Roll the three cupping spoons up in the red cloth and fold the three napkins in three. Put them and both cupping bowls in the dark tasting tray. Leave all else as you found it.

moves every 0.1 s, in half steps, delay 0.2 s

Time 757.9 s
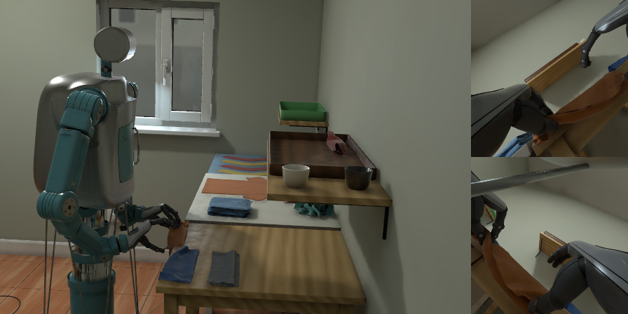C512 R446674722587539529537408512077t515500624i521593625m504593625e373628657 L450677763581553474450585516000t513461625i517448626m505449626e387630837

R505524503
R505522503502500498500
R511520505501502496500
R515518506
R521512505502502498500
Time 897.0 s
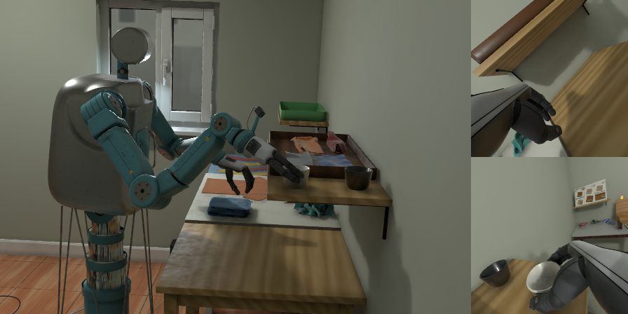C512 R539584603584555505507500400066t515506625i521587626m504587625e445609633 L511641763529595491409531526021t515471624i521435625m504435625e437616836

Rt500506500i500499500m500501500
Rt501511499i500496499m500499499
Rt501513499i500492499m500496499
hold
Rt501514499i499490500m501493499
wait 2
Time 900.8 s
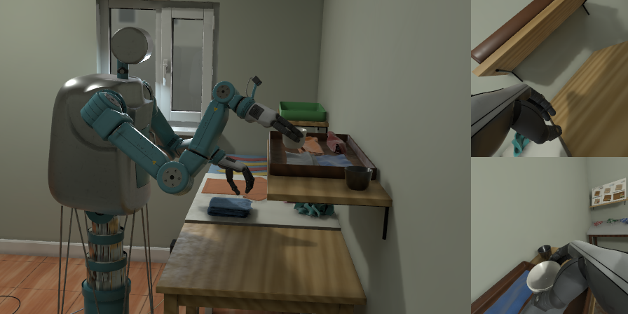C512 R542567649582554519522500402060t515509624i521585625m504584625e461603649 L511641763529595491409531526021t515471624i521435625m504435625e437616836

R502500574500492500500e512488514
R504500574500490500500e512486512
R502500572500492500500e513490522
R502500572500492502500
R502500574500492500500
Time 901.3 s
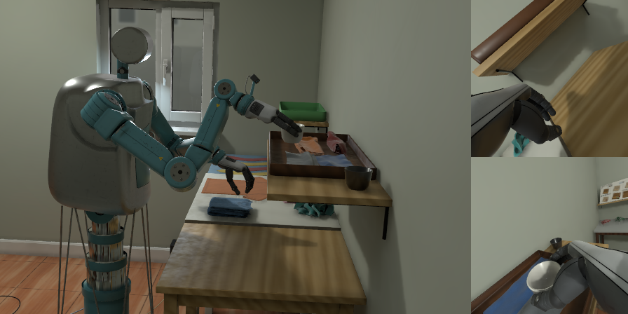C512 R543566668580554524529500404060t515509624i521585625m504584625e464601655 L511641763529595491409531526021t515471624i521435625m504435625e437616836

R502500574500492500500
R500502575500492500500t500514499i501491500m499494500
R500502575500494500500
R502502574502494500500e507490537
R500502575502492500500
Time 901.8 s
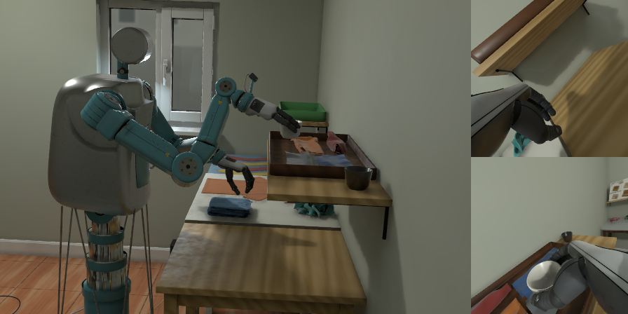C512 R543567688578555530536500407060t515509624i521585625m504584625e467600665 L511641763529595491409531526021t515471624i521435625m504435625e437616836

R500504573500492500500e507488533
R500504573500492500500e513480520
R502504572500494500500e517470508
R502506570500494500500e517464506
R501506566500494500500e515464506
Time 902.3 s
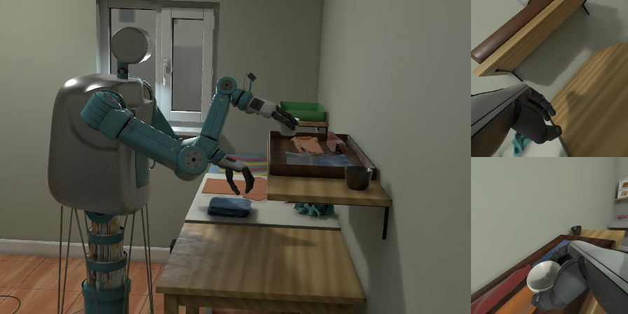C512 R543568706577554534541500409060t515509624i522585626m503584626e469596674 L511641763529595491409531526021t515471624i521435625m504435625e437616836

R500506561500492500500e515466506
R499508553e513470506
R500510546502496502500e509474509
R500510540502496502500e507476507
R501510534500496500500e507478505
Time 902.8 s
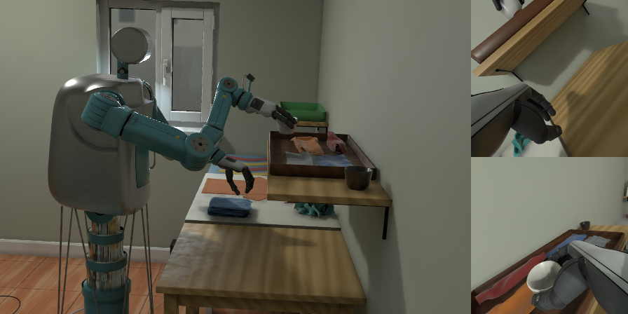C512 R544569724575554538545499411060t515509624i522585626m503584626e473588676 L511641763529595491409531526021t515471624i521435625m504435625e437616836

R502508526e506482503
R501508520500498500500e505488505
R500504512e503494504
hold
hold
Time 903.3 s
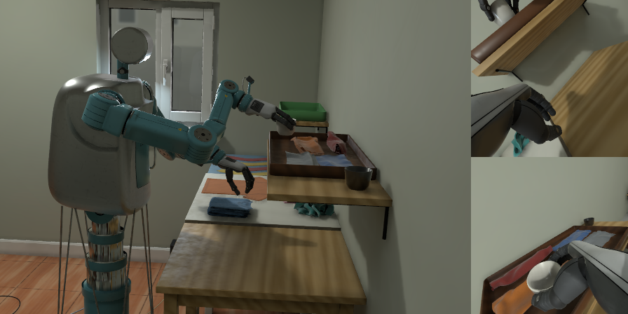C512 R544572733574554540548500412060t515509624i522585626m503584626e475583678 L511641763529595491409531526021t515471624i521435625m504435625e437616836

hold
hold
R498508500t502514499i499491499m501494499
R496520503e499502492
R497526505e501498490
R499524504e501500492
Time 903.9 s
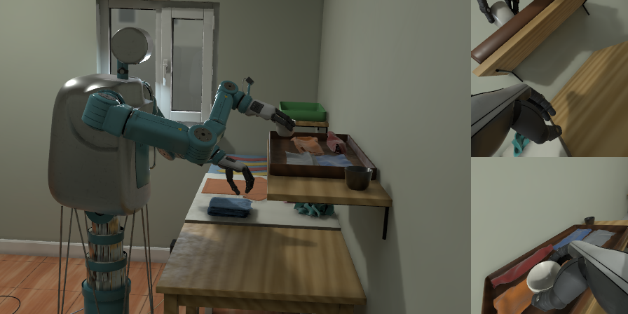C512 R544574734574554540548500412060t515509624i521585625m504584625e475583678 L511641763529595491409531526021t515471624i521435625m504435625e437616836

R499524504e499506496
R496522503
R496514503
hold
hold
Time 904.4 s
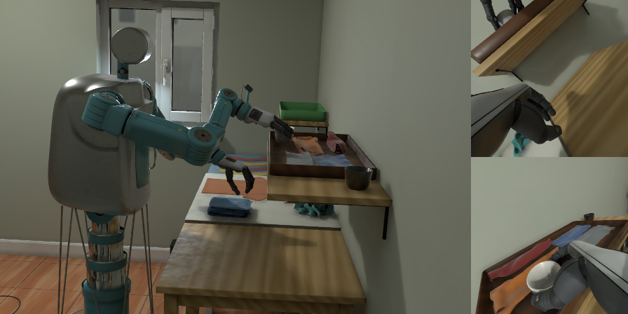C512 R543579735574554540548500412060t516509624i521585625m504584625e475584676 L511641763529595491409531526021t515471624i521435625m504435625e437616836

R500500500
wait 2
R500502500
R500504500
R500504500
R500504500
R500504500
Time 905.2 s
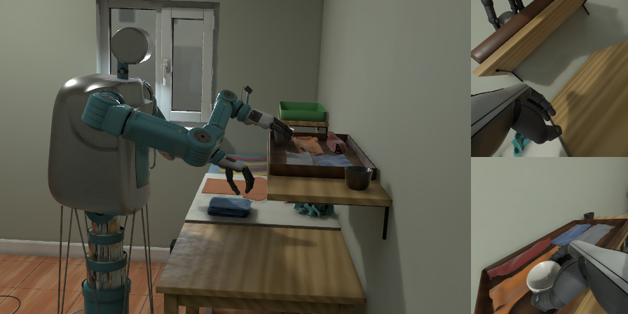C512 R543581735574554540548500412060t516509624i521585625m504584625e474585676 L511641763529595491409531526021t515471624i521435625m504435625e437616836

hold
R500502498
R500504498
R500504500t500514499i500491500
R500504500
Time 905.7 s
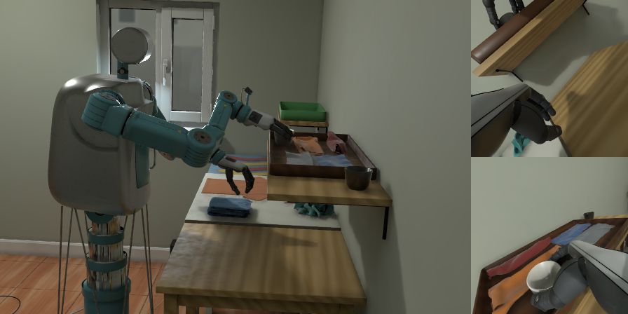C512 R543582735574554540548500412060t516509624i521585625m504584625e474585676 L511641763529595491409531526021t515471624i521435625m504435625e437616836

R500504500
R500504500
R500504500
R500506500
R500508500
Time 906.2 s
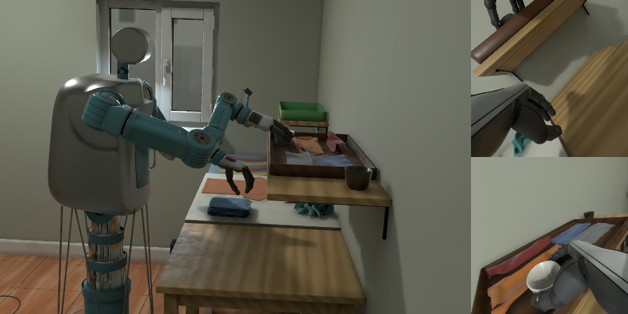C512 R543582735574554540548500412060t515509624i521585625m504584625e474586676 L511641763529595491409531526021t515471624i521435625m504435625e437616836

R500500500
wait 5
Rt499514499
Rt500507500i500496500m500497500
R500500498t501500500i500501500m500501500
Rt500499500
Rt500499500i500502500m500502500
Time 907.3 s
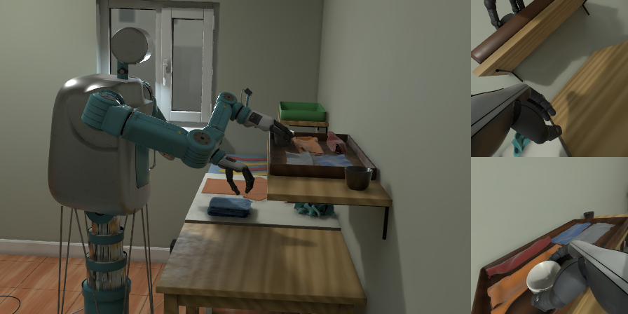C512 R543583735574554540548500412060t515509624i522585625m504584625e474586676 L511641763529595491409531526021t515471624i521435625m504435625e437616836

Rt500498500i500502500m500502500
R500500500t500497500i500503500m500503500
Rt500492500i500508500m500508500
Rt499489500i500511500m500512500
Ri499509500
